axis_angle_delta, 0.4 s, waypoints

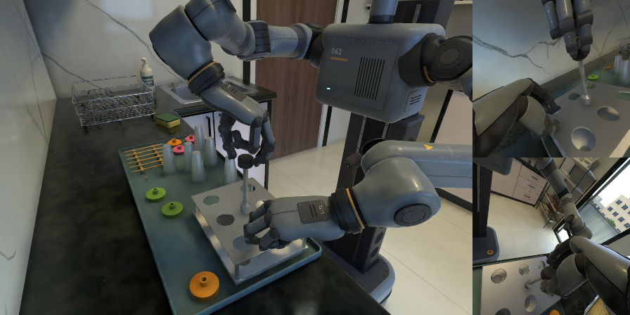R 591 106 195, 0 0 -100, -60 80 0, 33, tips 17 22 124, 26 72 125, 6 71 125, -13 40 66. L 614 199 82, 12 -49 -86, -87 36 -33, 22, tips 17 -28 123, 25 -66 125, 6 -67 124, -13 -40 67. Base. Camera 852 462 428, -49 -73 -48, -82 57 -2

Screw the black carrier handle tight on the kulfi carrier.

right position: 0.2 0.2 -0.1; rotation: -0.91 0.21 -0.35 0.2; gripper: 3.4; thumb: 0.0 0.0 0.0; index: 0.0 0.0 0.0; middle: 0.0 0.1 0.0; ring: 0.0 0.0 0.0
left position: 0.0 0.0 -0.5; rotation: -0.05 0.99 -0.10 0.2; gripper: 2.6; thumb: -0.2 0.5 0.1; index: 0.0 0.0 0.0; middle: 0.0 0.0 0.0; ring: 0.0 0.0 0.0
base: 0.0 0.0 0.0
